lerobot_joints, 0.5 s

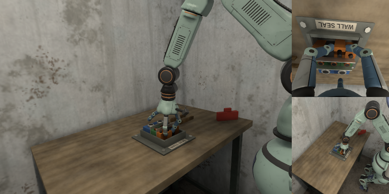R joints -16 26 122 -12 19 -38, 396 115 61, 10 0 -100, 42 91 4, 90, tips 0 -25 147, 18 12 148, -97 56 127. Torso joints 275. Base. Camera -130 624 397, 77 -59 -24, -62 -78 -6
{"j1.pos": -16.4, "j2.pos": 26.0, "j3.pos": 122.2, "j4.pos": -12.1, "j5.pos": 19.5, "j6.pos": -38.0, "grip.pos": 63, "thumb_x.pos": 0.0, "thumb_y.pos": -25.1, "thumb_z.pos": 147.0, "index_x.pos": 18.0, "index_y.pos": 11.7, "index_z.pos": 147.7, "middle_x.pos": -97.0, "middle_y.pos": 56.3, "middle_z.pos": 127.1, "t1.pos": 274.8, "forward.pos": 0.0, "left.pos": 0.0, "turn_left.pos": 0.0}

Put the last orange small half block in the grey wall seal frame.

{"j1.pos": -16.4, "j2.pos": 26.0, "j3.pos": 122.2, "j4.pos": -12.2, "j5.pos": 19.4, "j6.pos": -37.9, "grip.pos": 69, "thumb_x.pos": 0.0, "thumb_y.pos": -33.4, "thumb_z.pos": 146.8, "index_x.pos": 23.9, "index_y.pos": 14.6, "index_z.pos": 147.4, "middle_x.pos": -97.0, "middle_y.pos": 55.7, "middle_z.pos": 127.4, "t1.pos": 274.7, "forward.pos": 0.0, "left.pos": 0.0, "turn_left.pos": 0.0}
